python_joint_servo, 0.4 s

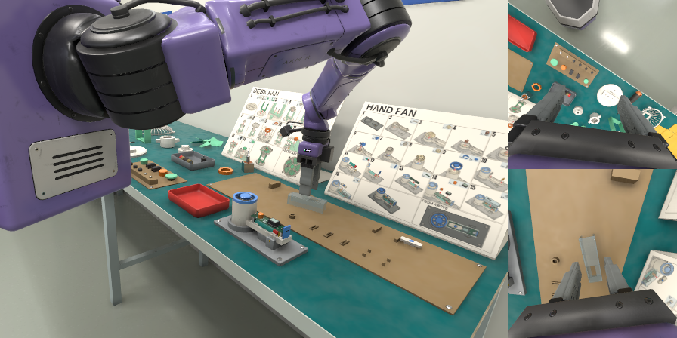R joints 116 44 40 85 94 74 -80, 562 -320 54, 0 1 -100, 100 -7 0, 43. L joints 151 40 39 89 -13 -109 63, 510 280 330, 0 0 -100, 0 100 0, 94. Torso joints 698. Base. Camera -196 -498 342, 87 38 -31, 42 -90 6
right.servo_j([2.027, 0.763, 0.697, 1.478, 1.640, 1.284, -1.395])
right.gripper.move(0.043)
left.servo_j([2.631, 0.700, 0.685, 1.552, -0.231, -1.895, 1.100])
left.gripper.move(0.094)
torso.move(0.698)
base.move(0.000, 0.000, 0.000)

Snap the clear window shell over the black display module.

right.servo_j([2.015, 0.764, 0.696, 1.482, 1.635, 1.268, -1.380])
